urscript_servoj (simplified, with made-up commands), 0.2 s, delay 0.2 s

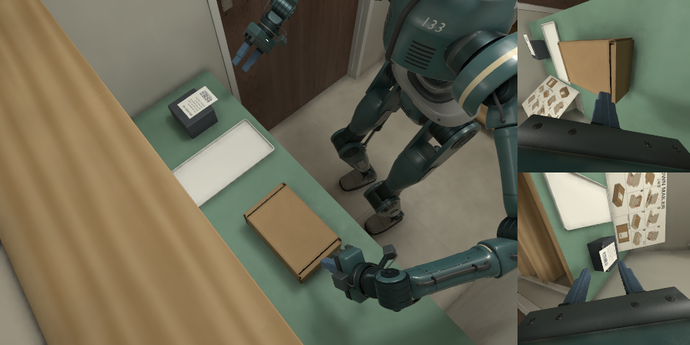R joints -23 64 2 128 29 -32 123, 451 -312 157, 83 23 -50, 48 13 87, 50. L joints 26 60 -21 87 97 -72 7, 501 351 146, 31 -58 -75, 6 80 -60, 0. Torso joints 439. Base. Camera 642 502 1060, -9 -44 -90, -91 40 -10
right: servoj([-0.3934, 1.1145, 0.0343, 2.2291, 0.5139, -0.5654, 2.1437])
right: rq_move(139)
left: servoj([0.4544, 1.0499, -0.3665, 1.5190, 1.6949, -1.2587, 0.1216])
left: rq_move(255)
set_torso([0.439])
set_base([0.000, 0.000, 0.0000])

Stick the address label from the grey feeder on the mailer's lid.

right: servoj([-0.0291, 1.1057, -0.2770, 1.9548, 0.6419, -0.4682, 2.0127])
left: servoj([0.4524, 1.0505, -0.3673, 1.5227, 1.6919, -1.2555, 0.1263])
set_base([0.000, 0.000, 0.0001])
